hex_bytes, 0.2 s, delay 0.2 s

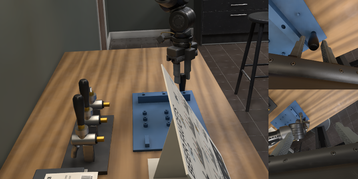R 98 40 1326, 0 100 0, 36 0 93, 110. L 146 481 1187, 0 100 -1, 74 0 68, 42. Camera 552, -2 40 92, 100 5 0

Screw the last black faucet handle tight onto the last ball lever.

8008008008008008000008008048398008008009DE
